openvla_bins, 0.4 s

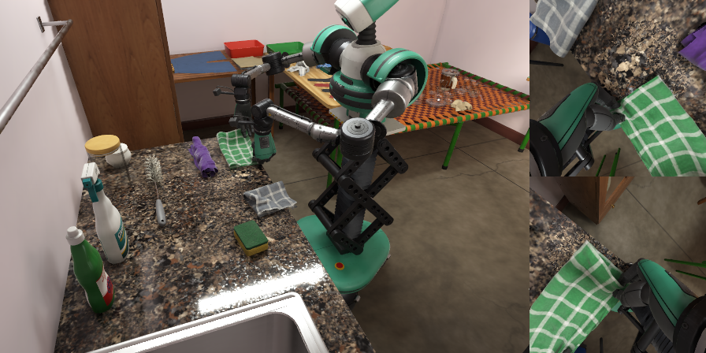R -88 -171 1414, 23 97 -9, -24 15 96, 0, tips 12 45 123, 21 50 126, 2 51 128, -13 47 122, -27 49 109. L -34 -71 1274, -21 25 94, -25 -95 20, 0, tips 16 -41 125, 22 -51 126, 6 -45 124, -13 -47 121, -28 -49 110. Base. Camera 826, -1 -82 -57

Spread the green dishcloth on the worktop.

132 127 128 128 128 128 0 128 128 128 128 128 128 128 128 128 128 128 128 128 128 128 133 127 130 128 128 128 0 128 128 128 128 128 128 128 128 128 128 128 128 128 128 128 128 128 128
